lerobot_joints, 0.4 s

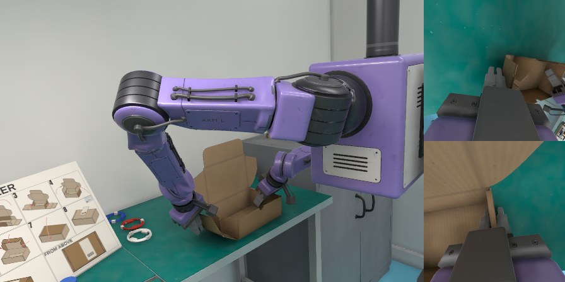R joints 46 39 96 112 -141 -95 110, 490 -119 28, 63 -10 -77, -5 -99 9, 16. L joints 107 46 35 105 -70 -19 47, 499 179 46, 25 -43 -87, -3 -90 44, 4. Torso joints 765. Base. Camera -207 752 504, 71 -67 -21, -70 -71 -9
{"right_j1.pos": 45.9, "right_j2.pos": 39.4, "right_j3.pos": 96.0, "right_j4.pos": 111.8, "right_j5.pos": -141.0, "right_j6.pos": -94.8, "right_j7.pos": 109.8, "right_grip.pos": 17, "left_j1.pos": 106.5, "left_j2.pos": 46.1, "left_j3.pos": 35.0, "left_j4.pos": 105.2, "left_j5.pos": -70.2, "left_j6.pos": -19.3, "left_j7.pos": 47.2, "left_grip.pos": 4, "t1.pos": 765.0, "forward.pos": 0.0, "left.pos": 0.0, "turn_left.pos": 0.0}

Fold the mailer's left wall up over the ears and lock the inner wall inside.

{"right_j1.pos": 45.4, "right_j2.pos": 38.3, "right_j3.pos": 95.0, "right_j4.pos": 109.7, "right_j5.pos": -143.0, "right_j6.pos": -94.5, "right_j7.pos": 110.3, "right_grip.pos": 13, "left_j1.pos": 113.3, "left_j2.pos": 38.6, "left_j3.pos": 25.4, "left_j4.pos": 109.2, "left_j5.pos": -79.8, "left_j6.pos": -1.7, "left_j7.pos": 56.6, "left_grip.pos": 8, "t1.pos": 764.2, "forward.pos": 0.0, "left.pos": 0.0, "turn_left.pos": 0.0}
